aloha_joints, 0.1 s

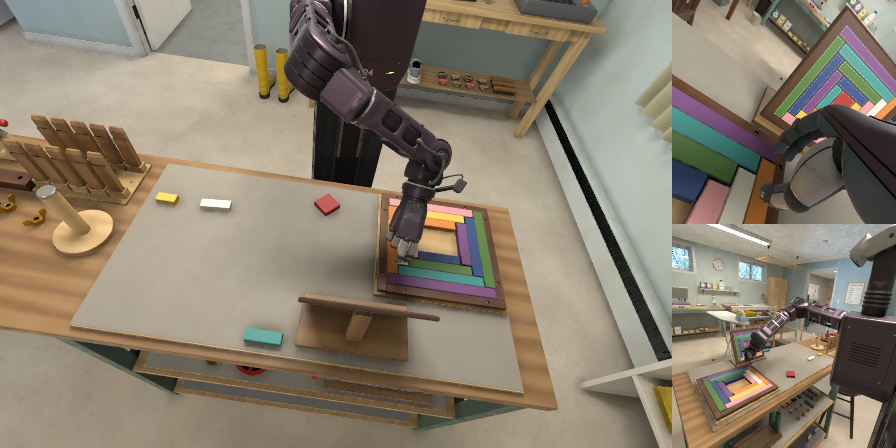R joints 102 7 -123 94 59 -75 122, 551 10 89, 8 -2 -100, 92 -39 8, 31, tips 12 17 105, 20 61 106, 5 62 105, -8 34 56, -18 33 50. Torso joints 653. Base. Camera 890 -224 665, -58 13 -81, 10 99 9
[1.777, 0.119, -2.149, 1.638, 1.032, -1.302, 2.121, 0.39, 0.012, 0.017, 0.105, 0.020, 0.061, 0.106, 0.005, 0.062, 0.105, -0.008, 0.034, 0.056, -0.018, 0.033, 0.050, 0.653, 0.000, 0.000, 0.000]

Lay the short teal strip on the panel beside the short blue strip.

[1.830, 0.297, -2.190, 1.725, 1.066, -1.266, 2.106, 0.39, 0.013, 0.017, 0.104, 0.020, 0.061, 0.106, 0.005, 0.062, 0.105, -0.008, 0.034, 0.056, -0.018, 0.033, 0.050, 0.653, 0.000, 0.000, 0.000]
